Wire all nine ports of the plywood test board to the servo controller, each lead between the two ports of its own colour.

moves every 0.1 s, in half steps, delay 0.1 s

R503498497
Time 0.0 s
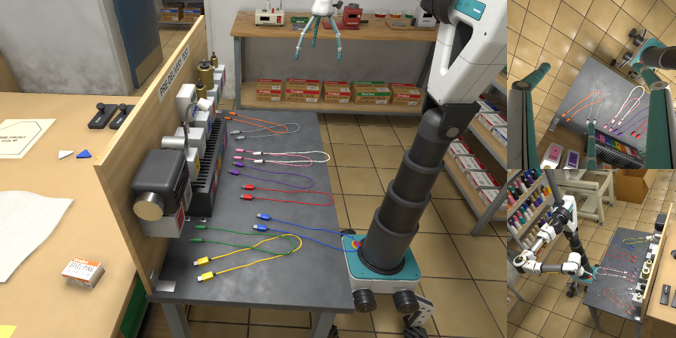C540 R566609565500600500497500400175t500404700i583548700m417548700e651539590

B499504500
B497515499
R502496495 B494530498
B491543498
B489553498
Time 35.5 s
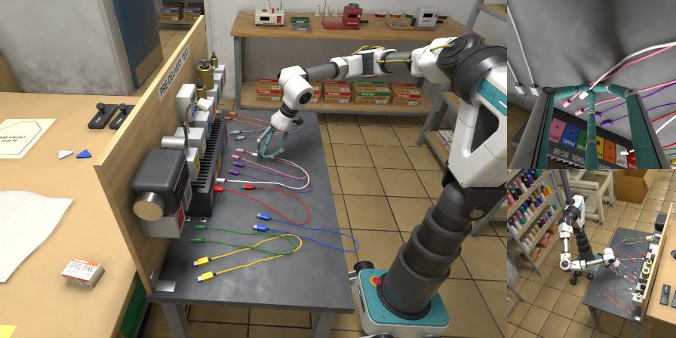C540 R512680487461592503493500400006t500489700i507505699m493505700e613608535

Ri497497500m501499499
Ri496497500
Ri495497500
hold
Ri495496500m501500500
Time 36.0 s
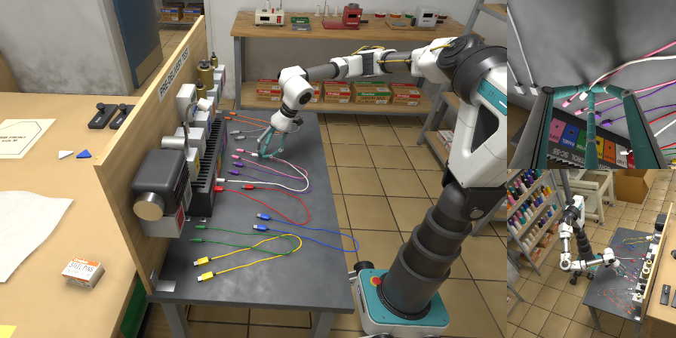C540 R512680486461592502493500400003t500488700i504503700m493503700e613608535

Rt500505499i494496497m507497498
Rt500509497i489493494m512494495
Rt500513496i485491492m517492493
Rt500509497i489493495m511495496
Rt500507498i490494496m509495497
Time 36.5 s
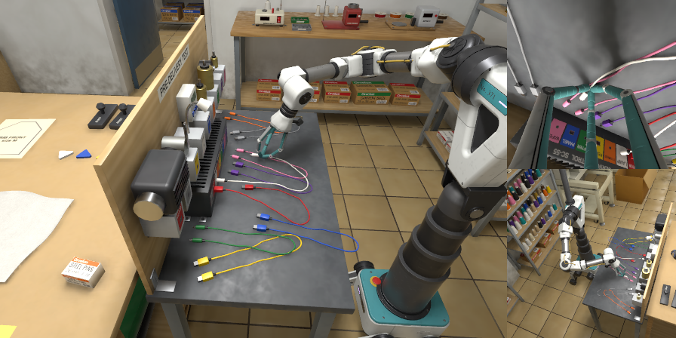C540 R512680487461592503493500400000t500490699i503502700m495502699e613608535

hold
Ri490494495
hold
hold
hold
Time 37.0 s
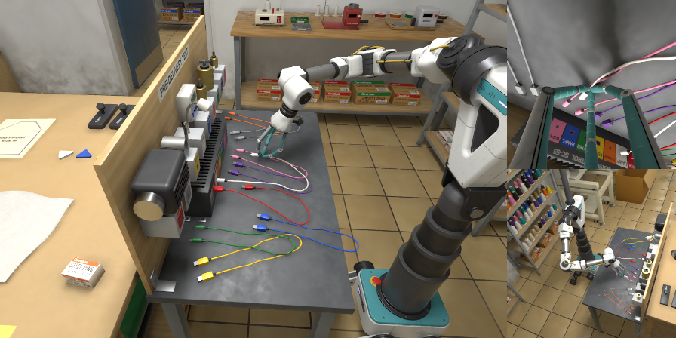C540 R512680487461592503493500400000t500490699i503502700m495502700e613608535

Rt500506498i492495496m508497497
Rt500499499i502501498m499501498
Rt500492500i512507499m490507500
Rt500489501i515508500m488508501
Rt500489501i516508501m490506501
Rt500492501i514507502
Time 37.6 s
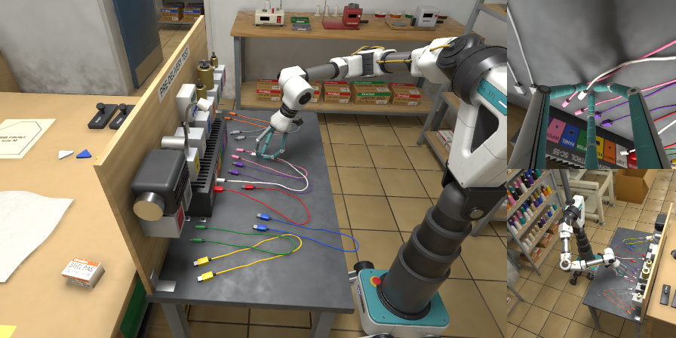C540 R512680486461592502493500400020t500482699i510507697m484509700e613608535

R502500499502500499500t500495501i514506503
Ri514506504
R512496497i514506504
R527484497t500501500e517478514
R530466498500500500500t500503499i514505504
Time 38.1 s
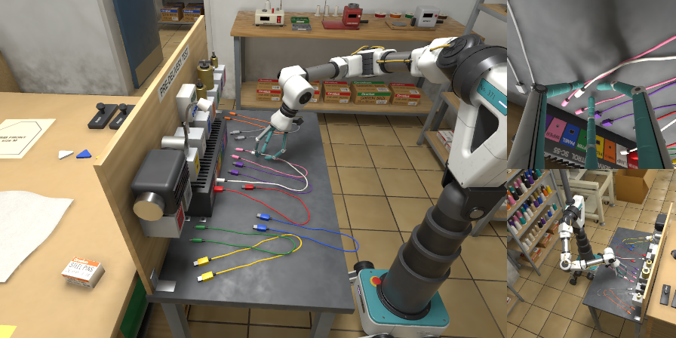C540 R512679487461592503493500400031t500475700i517511698m482510700e613607535

R516448497
R497438499i499499500
R481440497i492497499
R479454498i491496498
R488474497
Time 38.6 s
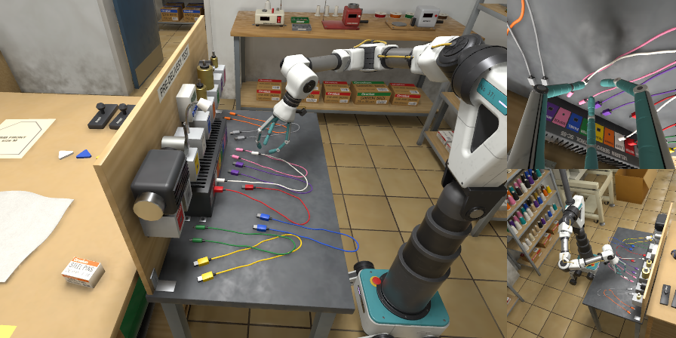C540 R513669487461592503493500400033t500478699i523513701m482510700e613603537

R497488499
hold
hold
hold
R484508498500504500500
R466516498500508500500
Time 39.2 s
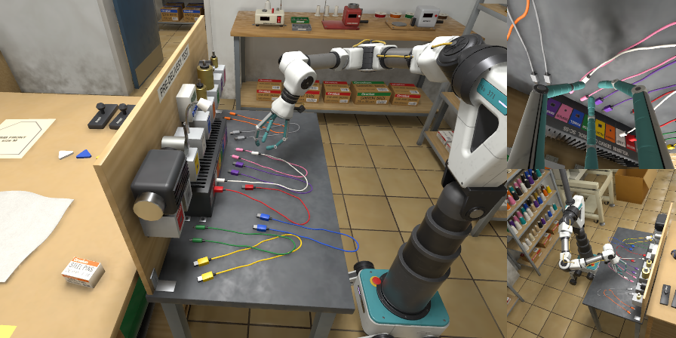C540 R512667487461592503493500400031t500478699i519511699m482510700e612603537

R449526499500510500500
R442530498501510502500
R442530498501512502500
R445532499501512502500
R460532498
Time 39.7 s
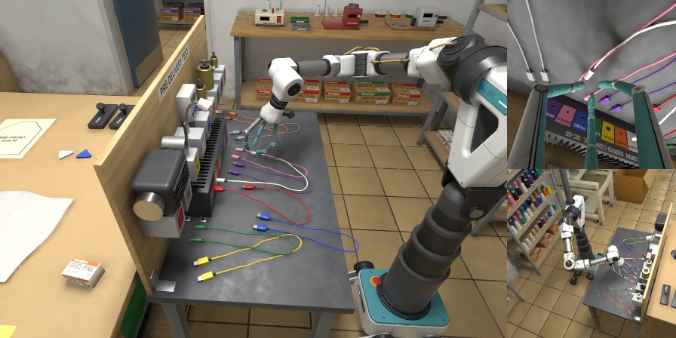C540 R501672487462592506486500401031t500478699i519511699m482510700e604608531

R476530500
R491526500501502502500
R500522500
R507514506
R509508511
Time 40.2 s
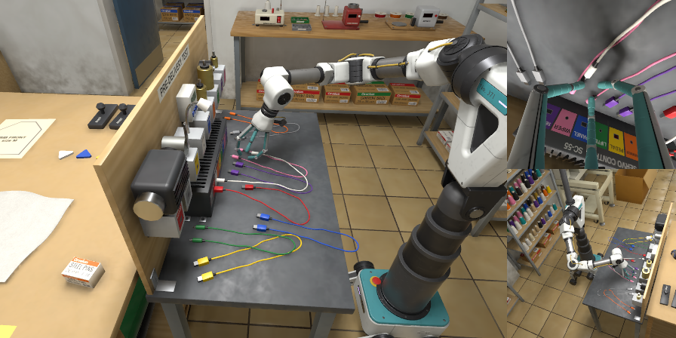C540 R495679487461592507482500402029t500478699i517510698m482510700e600612528

R514506516i504500502
R520504515i506499503
R526502510i508499503
R531502506i510499503
R532502499i512500503
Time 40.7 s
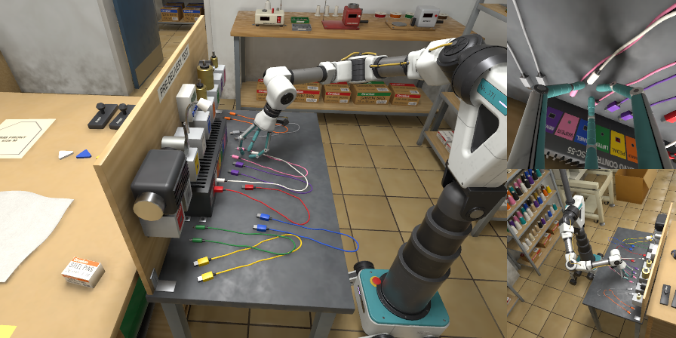C540 R498680490461592507482500402027t500478699i512511698m482510700e604611530

R533504496i513501504
R534504493i514501504
R536504492i515502504
R536504492i516503504
R534504493i516504504
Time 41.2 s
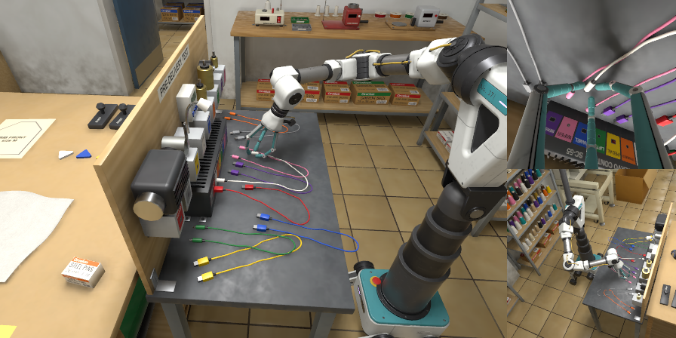C540 R504679489461592507482500402026t500478699i513508698m482510700e608610532

R526504495i517505504
Ri518505504
Ri519506504
Ri519506505
hold
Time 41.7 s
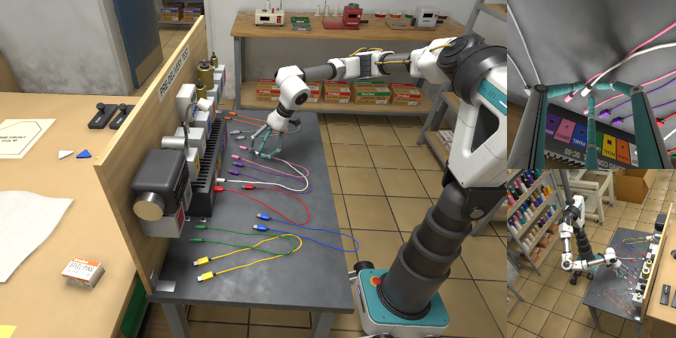C540 R508679489461592507482500402028t500478699i516508698m482510700e610609534

R504506498501502497500i518507505
R504502498500508496500i519507504
R505498496500514496500t500502500i507503503m503499500
R505498496t500504500i499499501m505498500
Rt500504500i496499500m504497500
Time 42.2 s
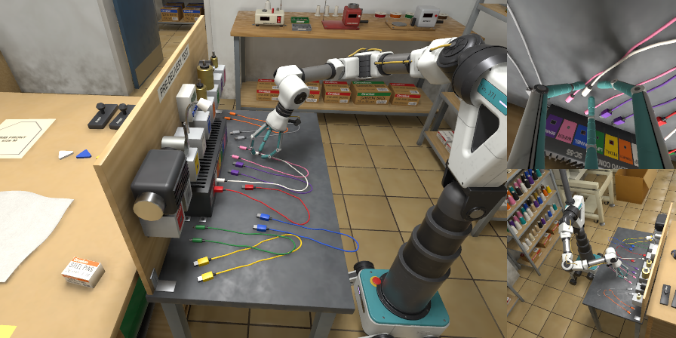C540 R509679489463592509478500402029t500479699i519510699m482510700e609609533

Rt500504500i495498500m503498500
R501500497t500501500i498499500
R502504495t500505499i493496498m507496498
R501506493t500507498i491495497m511494497
R501506493t500510497i488493495m513493495e497498499
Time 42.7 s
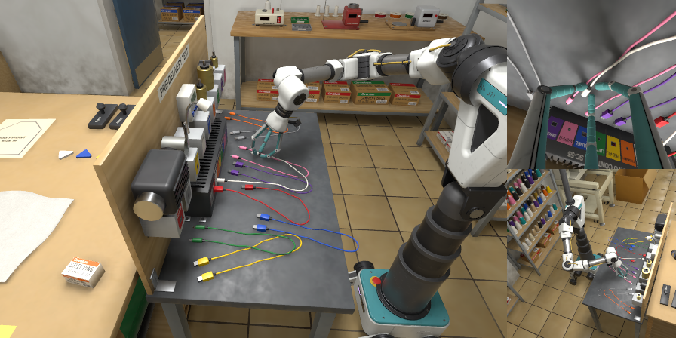C540 R509679489463593510476500403016t500484699i512507699m489507699e609610533

Rt500506498i493496497m507495497
Rt500504500i498499500m504496499
hold
hold
Rt500505499i497498499m504496498
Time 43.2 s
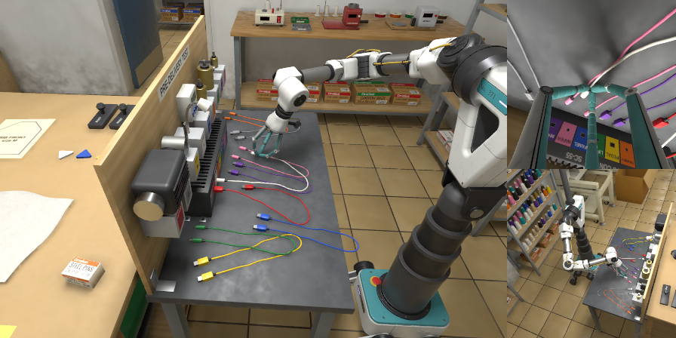C540 R509680488463592510476500403004t500489698i505503697m495505698e608610533

Ri496498499m505495498
hold
hold
R501498497
R501494497
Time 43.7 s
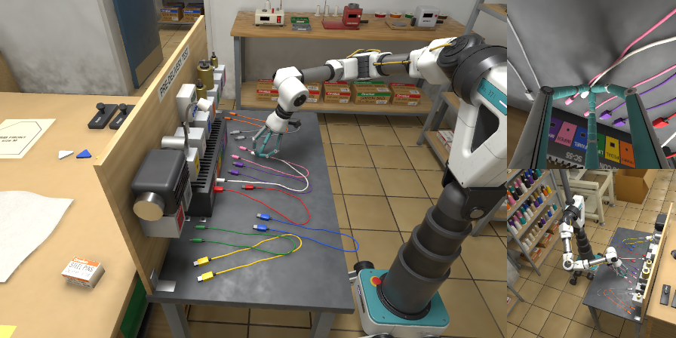C540 R509680488463592510476501403003t500489698i505503697m495505698e608610533

R500494491
R498494486t500506499
R498496481t500506498i495497498m506495497
R498496481t500506498m507494497
Rt500503499i498499499m503496498
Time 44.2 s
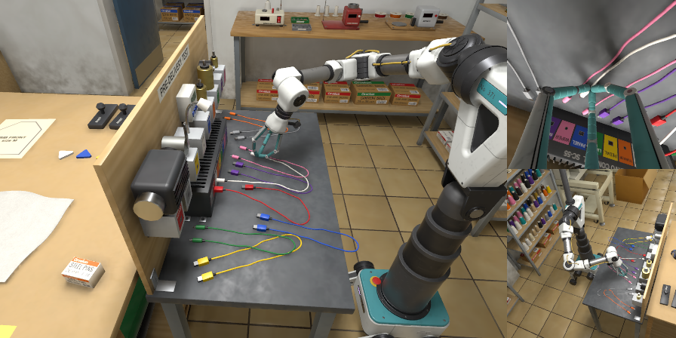C540 R508679486463593509476500403002t500490699i505503697m495505698e607610532

Rt500498500i504503501m497500500
Rt500495501i508505502m492503501
Rt500494501i508505502m492503501
hold
R501498497t500499500
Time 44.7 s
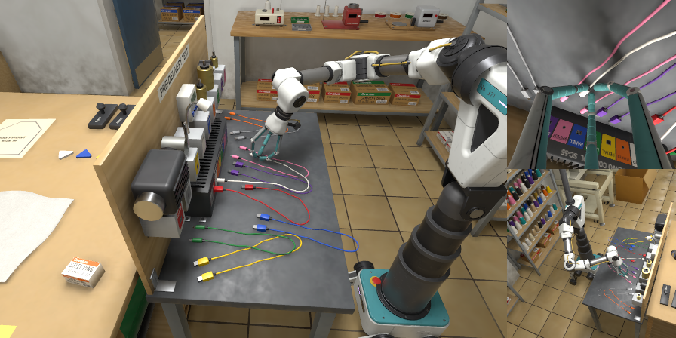C540 R508679485463593510476500403015t500486699i512507699m489507699e606611531

R503502497
R505506498
hold
hold
Ri504502502
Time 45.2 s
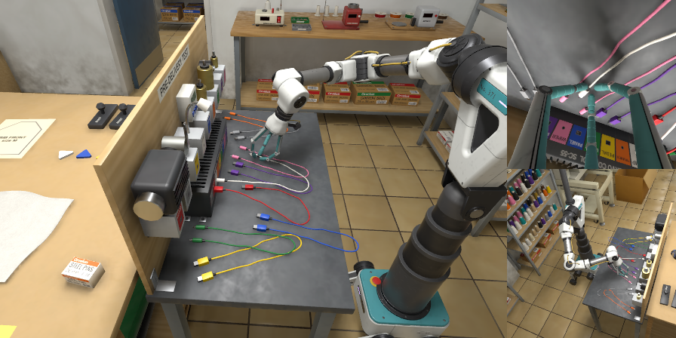C540 R508680485463592509476500403016t500485699i511507698m487508699e606611531

Rt500505500i499499502m504498500
hold
Rt500505500i498498501m504498500
R502502499t500505500i498497501m504498500
Rt500499500i498497501m504498500
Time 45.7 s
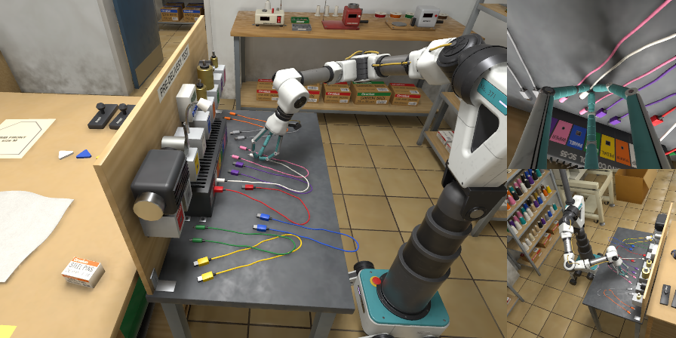C540 R508680485463592509476500403008t500489699i507506699m490506699e607611531

Rt500499500i497497501m504497500
Ri496497500m499500500
Ri496497500
Ri496497500
Ri496497500
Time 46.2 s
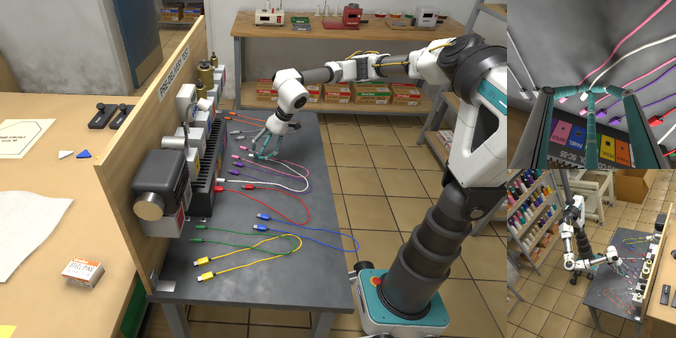C540 R509680485463592509476500403004t500488700i503503700m492505700e607611531

Rt500505498i496497498m506497498
Rt500509497i491494495m511494496
Rt500513496i487491493m516491494
Rt500512496
hold
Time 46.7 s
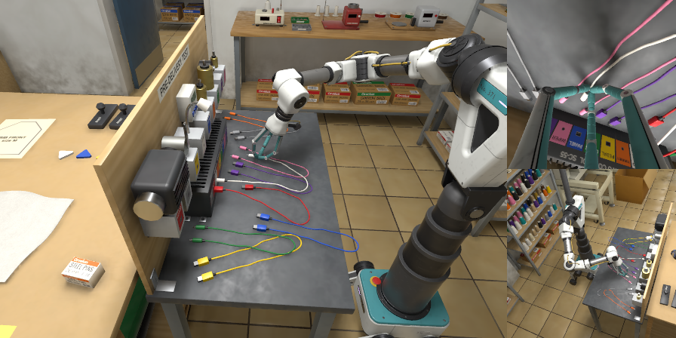C540 R509680485463593510476500403000t500490699i502502699m494504699e607611531

Rt500508497i491493495m509495496
Rt500509497i490493495
Rt500508497
hold
Ri491494496m509495497
Rt500506498i493495497m507496497
Rt500501499i501499498m501500498
Rt500496500i509504500m495503500
Rt500494500i512506500m493504500
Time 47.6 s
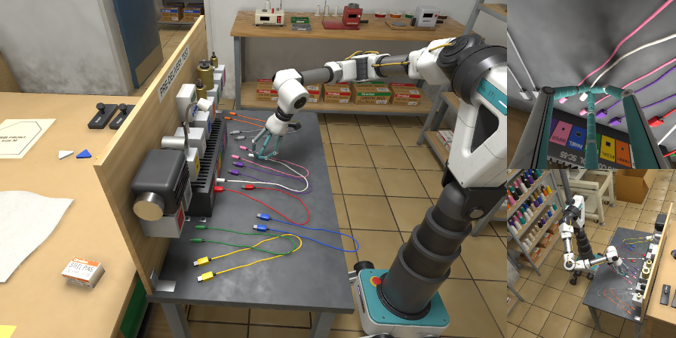C540 R509680485463593510476500403003t500490699i502503699m492504699e607611531

Rt500494501i513506501
Ri512505502m497502501
Ri511505503
Ri511504503
R499500498500498500500i512504504
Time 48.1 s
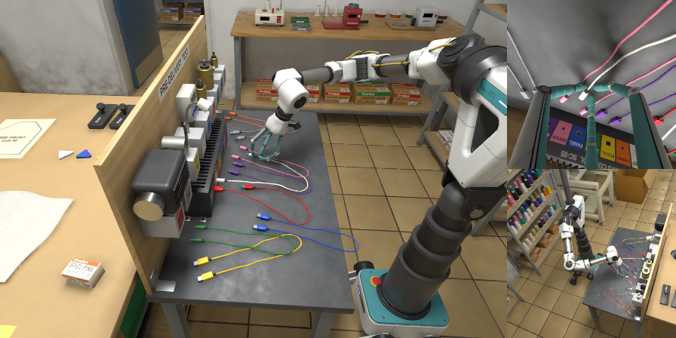C540 R508680485463592510476500403018t500483700i510507697m486508700e607611531

R494500501500494500500i512504504
R490502502500492500500i512505504
Ri511505504
Rt500503500i505503503m503498500
Rt500505500i499500502m505497500
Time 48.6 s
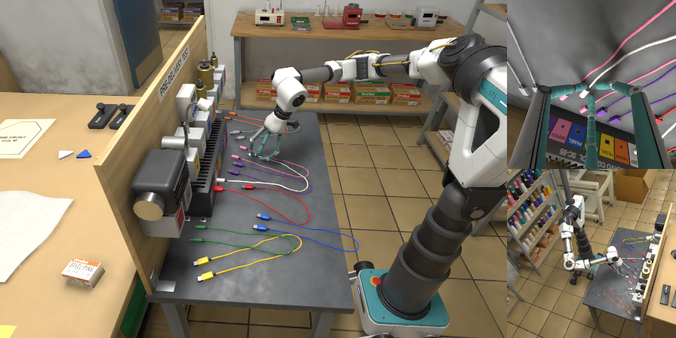C540 R507679485463593508479500402020t500483700i515508698m486508700e606611531

Rt500505500i498500502m505497500
Rt500505500i498499502m505497500
Rt500501500i499499502m501499500
Ri498498501
Ri498498501
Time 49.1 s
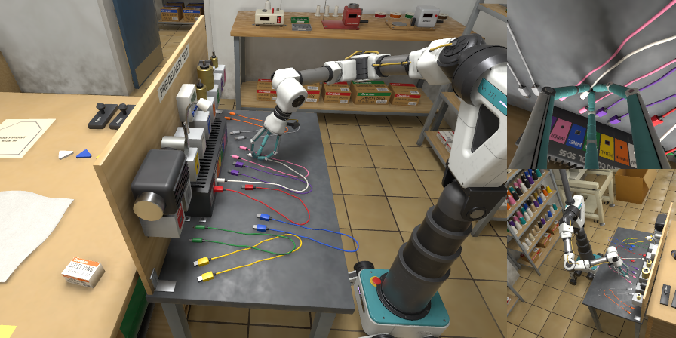C540 R507680485463593508479500402008t500489700i508505699m491506700e606611531

Ri498498501
Ri498498501m501499499
Ri497497500
Ri497497500
Ri497497501
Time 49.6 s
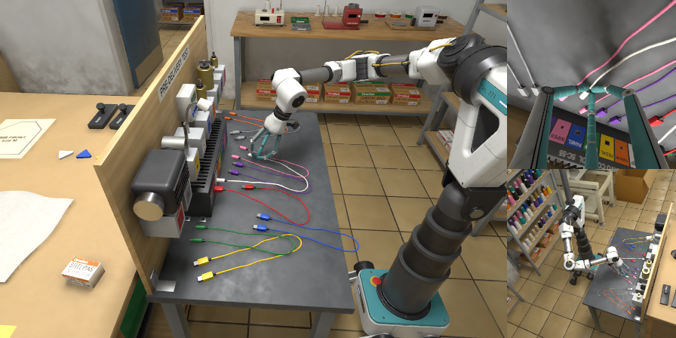C540 R507680485463592508479500402006t500488700i504503699m491506700e606611531

Ri496497500
Ri496497500
Rt500506498i495496497m506497498
Rt500510497i491493495m511494496
Rt500513496i487491493m515492494
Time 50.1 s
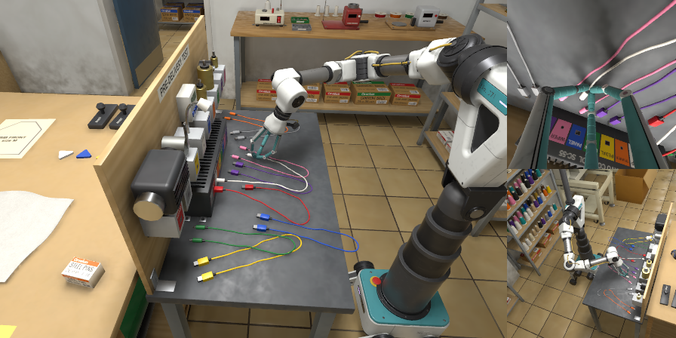C540 R507680485463592508479500402003t500489699i501502700m492505699e606611531

Rt500512496
Rt500507498i492494496m508496497
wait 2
Rt500506498i494495496m506496497
Rt500500499i502499498m501500499
Rt500494500i511505500m494504500
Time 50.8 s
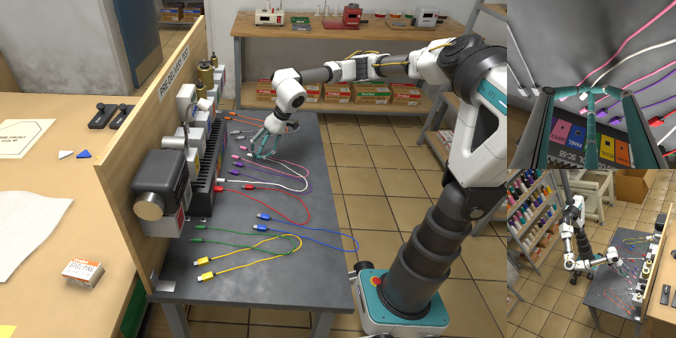C540 R507680486463592508479500402001t500490699i501503699m493504699e606611531

Rt500492501i514506501m492505501
Rt500492501i514506501
Rt500496500i514506502
Rt500499500i513505503m499500500
Rt500501500i513505503
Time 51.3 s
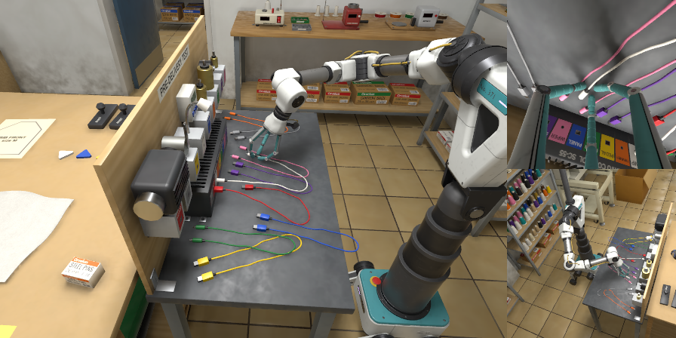C540 R507680485463592508479500402020t500481699i510507697m485509700e606611531

R497500499500498500500i513505504
R489502500500492500500i513505504
R486502502500490500500i513505504
Ri512506505
Rt500505500i502502503m505497500
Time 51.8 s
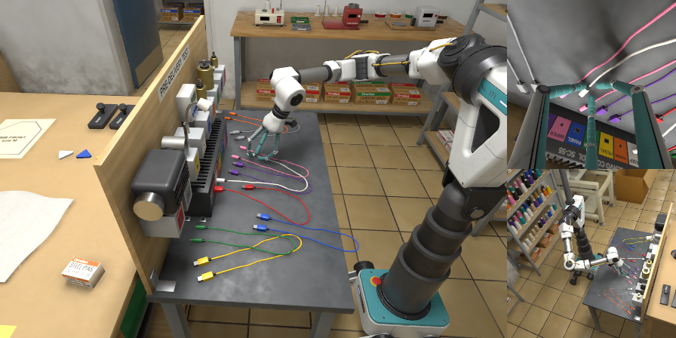C540 R505679486462592506483500401024t500482699i517508698m484509700e606611531

Ri499501502
Rt500505500i498499501m505497500
Rt500505500i498499502m505497500
Rt500505500i499499502m505497500
Rt500505500i499499502m501500500
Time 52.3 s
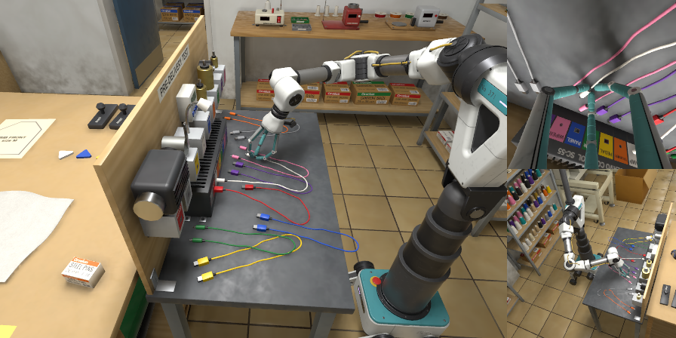C540 R505680486462593506484500401010t500489700i510507698m491506700e606611531

Rt500500499i498498501
Ri498497501m500499499
Rt500499500i498497501
Ri498497500
Ri497497500
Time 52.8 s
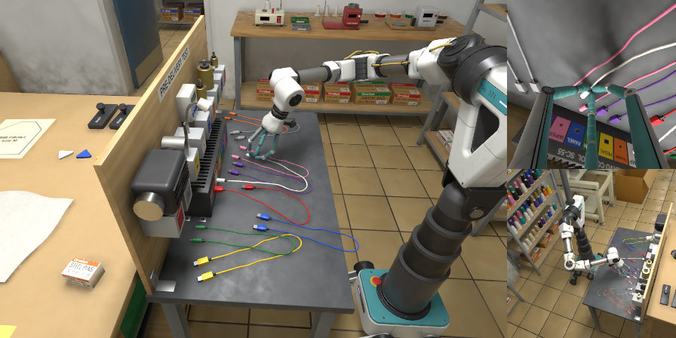C540 R505680486462592506484500401008t500488700i506505699m490506700e606611531

hold
Ri497497501
Rt500500499i497497500
Ri496497500
Rt500503499i499498499m502499499
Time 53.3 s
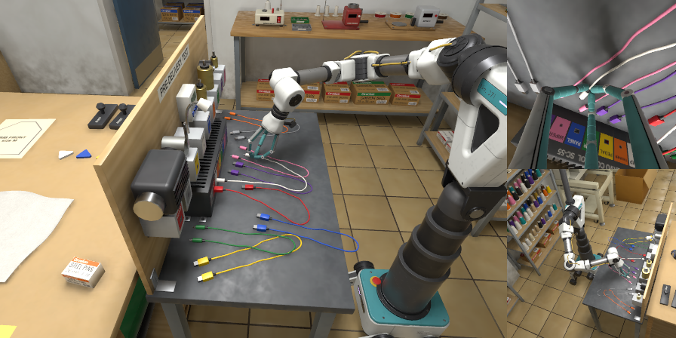C540 R505680486462592506484500401005t500488700i502503700m490506700e606611531

Rt500507498i495495497m507496497
Rt500511497i490492495m512493495
Ri489492495
Rt500506498i494495497m506497498
Rt500507498i492494496m507496497
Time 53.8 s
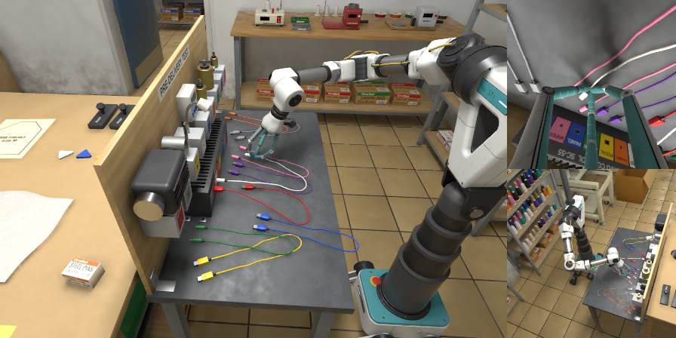C540 R505680486462592506484500401001t500490699i502503699m493504699e606611531

Rm508496497
hold
hold
R501476497i491493496
R499456492
R494434476500496500500i492494496
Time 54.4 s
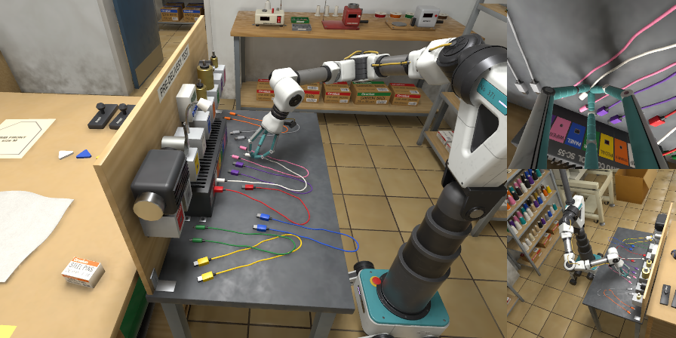C540 R505680486462592506484500401002t500490699i502503699m493504699e606611531

R491428456500494500500m507496497
R485422432501492502500
R480418417502490504500
R479416404502488504500
R478416402502488504500
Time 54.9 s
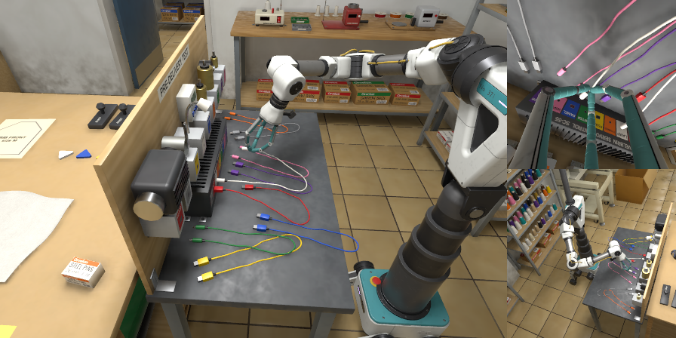C540 R502664476461592505488500401002t500490699i502503699m493504699e598609528

R477416401502488504500e429486455
R475416401500486504500
R476416403500486504500
R478418402499486503500
R477418405499488503500
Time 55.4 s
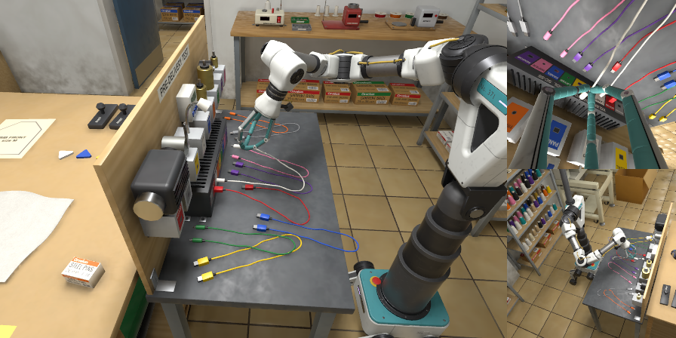C540 R496646454458591501499500400002t500490699i502503699m493504699e582606517

R473424411502488504500
R469444431502490504500
R466468454i491493496m508496497
R475486478499496503500
R489494490
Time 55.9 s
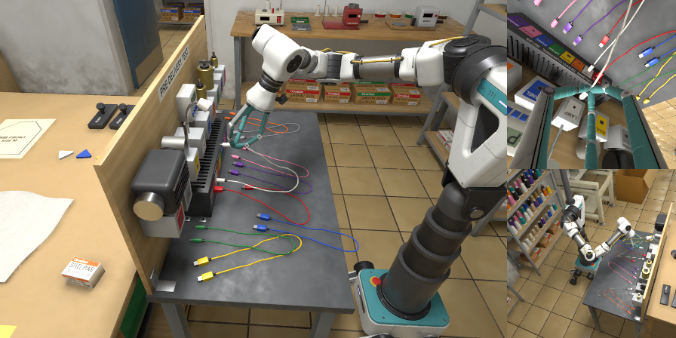C540 R489632437457590498507501400002t500490699i502503699m493504699e568601504

hold
hold
hold
R502498499
R499498498501500497500
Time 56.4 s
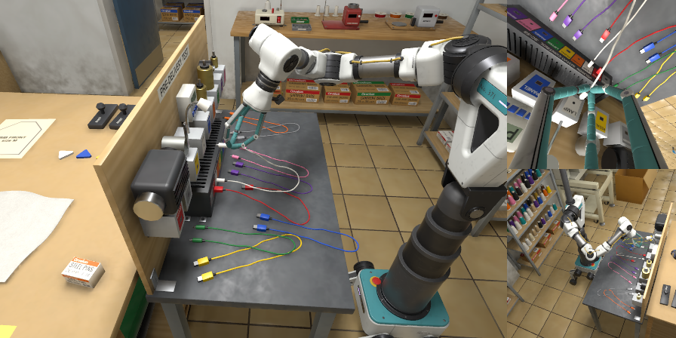C540 R487631435456590497508500400002t500490699i502503699m493504699e567601503

R487496499501502493500
R472494497501504487500
R463492497500506485500
R463494497501506487500
R471494498
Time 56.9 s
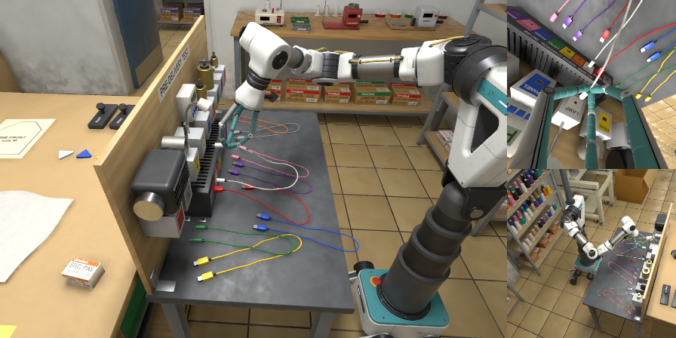C540 R483631436462592498506500400002t500490699i502503699m493504699e564599499

R476496500
R476496500
R478496501
R487496499
R493498499t500508497i490493495m508495496
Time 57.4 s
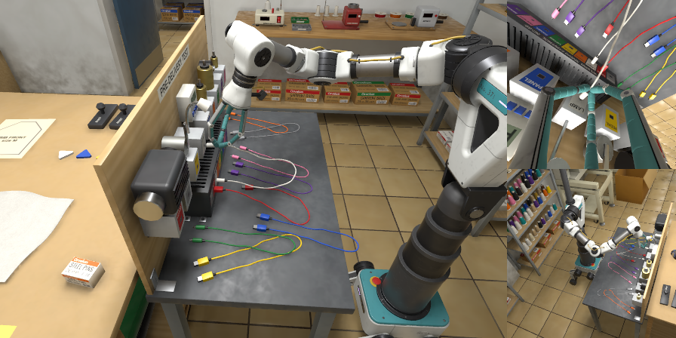C540 R477631436465594499504500400001t500490699i502503699m493504699e561597495

Rt500509497i488492494m510494496
Rt500510496i487491493m511493495
Rt500506498i491494496m506496498
hold
hold
